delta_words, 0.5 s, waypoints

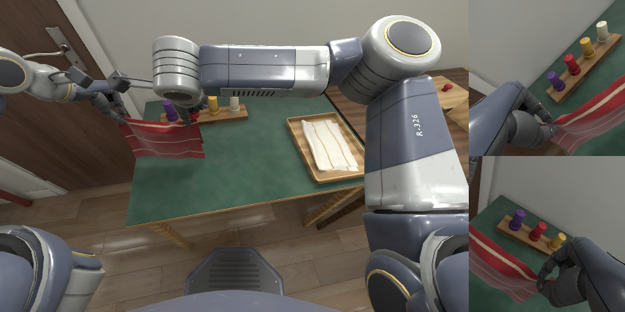R -124 338 355, -10 100 1, -8 -2 100, 0, tips 17 39 123, 20 53 124, 7 45 63, -10 43 56, -22 42 51. L -313 339 369, 10 100 0, -13 2 -99, 0, tips 15 -37 125, 17 -51 126, 7 -45 62, -10 -43 56, -22 -42 50. Base. Head 0 55. Camera 556, 0 82 57, 100 0 0

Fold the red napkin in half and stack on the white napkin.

R right 0t500514495i499486494m500500501r500500500l501499501 L up 1 tipaway 0t502476490i504522490m500500501r500500501l500500500 B500500500
